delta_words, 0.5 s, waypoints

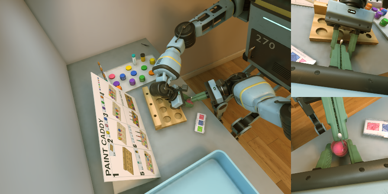R 177 663 442, 76 65 6, 7 1 -100, 35. L 190 625 433, -89 44 -8, -8 0 100, 1. Base. Camera 683, -7 80 59, 100 8 0

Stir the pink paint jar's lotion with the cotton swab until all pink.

R left 1 away 1 tipaway 0 close 4 L left 10 away 6 tipright 1 close 1 B500500500
